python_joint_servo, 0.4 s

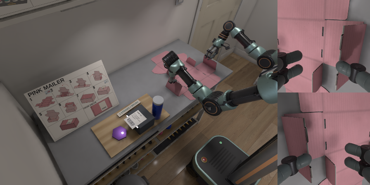R joints 25 5 85 35 -107 -80, 543 -162 102, 1 47 -88, 1 88 47, 48, tips 0 -26 135, 12 39 140, -12 39 140. L joints 26 6 83 36 -108 -82, 546 164 102, -1 -48 -88, 1 88 -48, 48, tips 0 26 135, 12 -39 140, -12 -39 140. Torso joints 775. Base. Camera 74 888 913, 50 -42 -76, -63 -77 0
right.servo_j([0.442, 0.093, 1.479, 0.609, -1.873, -1.401])
right.gripper.move(0.048)
right.move_thumb(0.000, -0.026, 0.135)
right.move_index(0.012, 0.039, 0.140)
right.move_middle(-0.012, 0.039, 0.140)
left.servo_j([0.462, 0.099, 1.447, 0.620, -1.878, -1.426])
left.gripper.move(0.048)
left.move_thumb(0.000, 0.026, 0.135)
left.move_index(0.012, -0.039, 0.140)
left.move_middle(-0.012, -0.039, 0.140)
torso.move(0.775)
base.move(0.000, 0.000, 0.000)

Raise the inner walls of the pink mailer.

right.servo_j([0.391, 0.095, 1.611, 0.643, -1.939, -1.339])
right.gripper.move(0.066)
right.move_thumb(0.000, -0.044, 0.140)
left.servo_j([0.408, 0.104, 1.587, 0.651, -1.942, -1.365])
left.gripper.move(0.066)
left.move_thumb(0.000, 0.044, 0.140)
